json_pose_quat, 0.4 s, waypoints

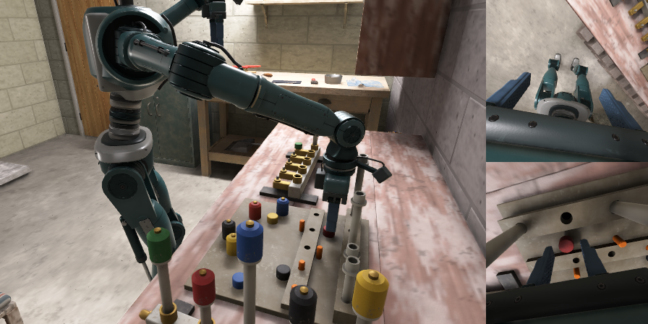R 436 -561 53, -1 0 -100, -55 -83 1, 42. L 301 59 389, 0 0 -100, 0 -100 0, 110. Base. Camera 96 -1094 458, 23 89 -40, 97 -25 0
{"right": {"position": [0.436, -0.561, 0.053], "rotation": [0.002, 0.957, -0.290, -0.003], "gripper": 0.042}, "left": {"position": [0.301, 0.059, 0.389], "rotation": [0.000, 1.000, 0.000, 0.000], "gripper": 0.110}, "base": [0.000, 0.000, 0.000]}

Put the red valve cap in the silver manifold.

{"right": {"position": [0.433, -0.557, 0.027], "rotation": [-0.001, 0.957, -0.290, -0.001]}}
